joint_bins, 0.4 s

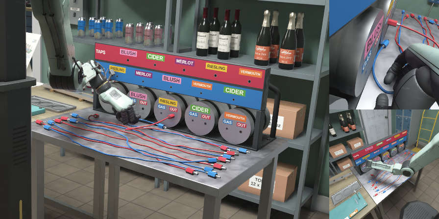R joints -28 26 63 -42 -94 131, 657 122 -2, 37 -4 -93, -11 -99 0, 11, tips 23 35 129, 24 78 131, 8 52 90, -13 49 80. Torso joints 705. Base. Camera -859 -987 558, 82 51 -25, 54 -84 7

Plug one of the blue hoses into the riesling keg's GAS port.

128 128 128 128 128 128 5 127 130 128 129 122 128 128 128 128 128 128 128 128 128 128 128
